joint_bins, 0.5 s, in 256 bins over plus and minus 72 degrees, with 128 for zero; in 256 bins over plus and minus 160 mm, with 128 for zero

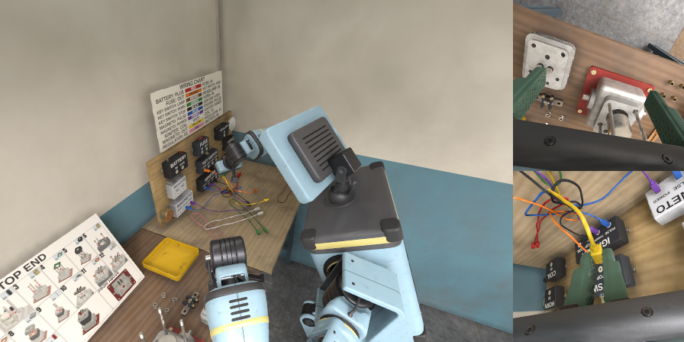R joints 144 37 -110 98 75 -89 98, 607 -269 223, 46 -39 -80, 64 77 -1, 11. L joints 129 75 -73 130 113 -110 60, 340 336 229, 0 0 -100, -1 100 0, 110. Torso joints 411. Base. Camera 194 680 870, 22 -83 -52, -96 -28 4

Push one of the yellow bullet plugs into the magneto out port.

109 113 126 109 115 159 106 1 128 128 128 128 128 128 128 255 129 128 128 128
